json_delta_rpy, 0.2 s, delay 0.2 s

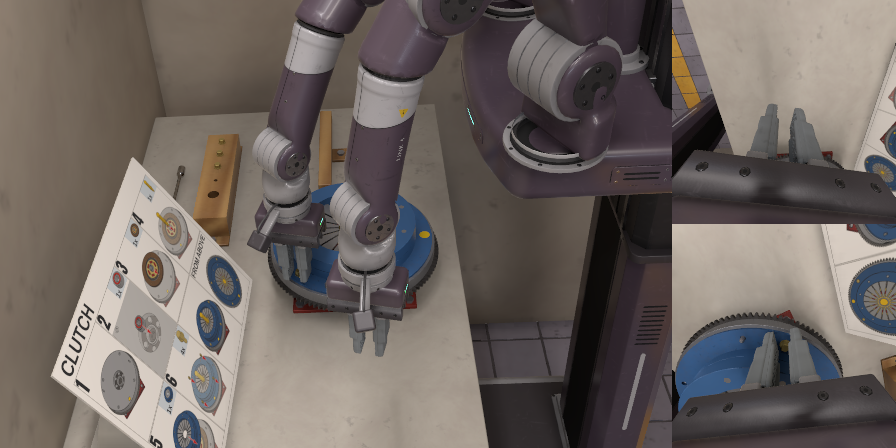R 415 109 90, -1 0 -100, 97 -25 -1, 17. L 305 320 155, 0 0 -100, 97 -24 0, 18. Base. Camera 298 1097 1023, 4 -76 -65, -100 0 -6

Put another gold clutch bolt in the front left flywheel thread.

{"right": {"position": {"x": 4.8, "y": -1.5, "z": 21.6}, "rotation": {"roll": 0.0, "pitch": 0.0, "yaw": 1.0}, "grip": 0.25}}
